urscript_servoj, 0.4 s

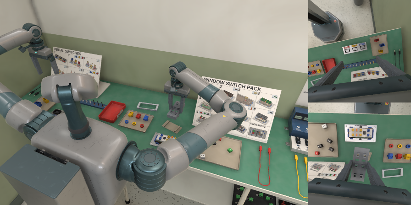R joints 87 31 -77 100 88 -101 72, 610 -134 145, 1 0 -100, 6 100 0, 53. L joints 1 112 9 101 114 -95 13, 436 588 300, 0 0 -100, 0 100 0, 128. Torso joints 659. Base. Camera -295 -442 992, 69 34 -64, 42 -91 -3
servoj([1.5138, 0.5407, -1.3493, 1.7518, 1.5411, -1.7597, 1.2567]) # right
rq_move(148) # right
servoj([0.0159, 1.9548, 0.1528, 1.7600, 1.9815, -1.6528, 0.2334]) # left
rq_move(0) # left
set_torso([0.659])
set_base([0.000, 0.000, 0.0000])

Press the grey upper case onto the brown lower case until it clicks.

servoj([1.4856, 0.6119, -1.3581, 2.0007, 1.5745, -1.7422, 0.4674]) # right
rq_move(166) # right
servoj([0.0145, 1.9627, 0.1590, 1.7526, 1.9892, -1.6584, 0.2294]) # left
set_torso([0.654])
